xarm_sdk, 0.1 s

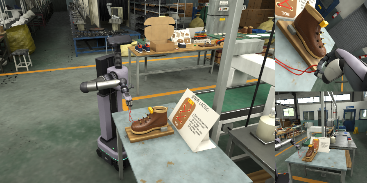R 442 -254 158, 5 -2 -100, 92 -40 5, 0, tips 15 32 91, 16 42 92, 6 37 54, -9 36 48. Base. Camera 1423 -1220 968, -61 66 -44, 74 68 -1
arm.set_servo_cartesian([442.4, -253.6, 158.5, 177.0, -0.3, 66.7])
arm.set_gripper_position(0)
arm.move_thumb(14.5, 31.8, 91.1)
arm.move_index(16.1, 41.9, 91.8)
arm.move_middle(5.5, 37.4, 54.4)
arm.move_ring(-8.6, 35.8, 48.0)
base.move(0.0, 0.0, 0.0)

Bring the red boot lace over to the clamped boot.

arm.set_servo_cartesian([434.5, -277.3, 98.8, 180.0, 0.1, 64.7])
arm.move_thumb(15.0, 36.9, 88.6)
arm.move_index(16.8, 37.0, 88.3)
arm.move_middle(5.5, 37.5, 54.4)
arm.move_ring(-8.6, 35.1, 48.7)
base.move(-0.1, -0.1, 0.0)
